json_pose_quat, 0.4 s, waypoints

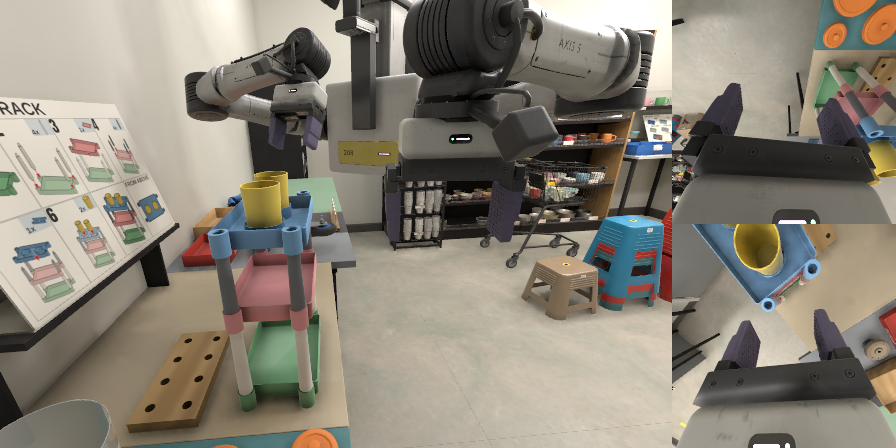R 456 44 1239, 43 7 -90, 15 -99 0, 68. L 605 383 1171, 0 0 -100, 48 -88 0, 94. Base. Camera 908 463 1280, -77 -55 -33, -57 82 -4
{"right": {"position": [0.456, 0.044, 1.239], "rotation": [0.018, -0.972, -0.074, -0.221], "gripper": 0.068}, "left": {"position": [0.605, 0.383, 1.171], "rotation": [0.001, 0.969, 0.245, 0.000], "gripper": 0.094}, "base": [0.000, 0.000, 0.000]}

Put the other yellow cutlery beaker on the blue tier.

{"right": {"position": [0.438, 0.037, 1.237], "rotation": [0.024, -0.971, -0.099, -0.216], "gripper": 0.094}, "left": {"position": [0.606, 0.382, 1.172], "rotation": [-0.001, 0.970, 0.242, 0.001]}, "base": [0.000, 0.000, -0.001]}
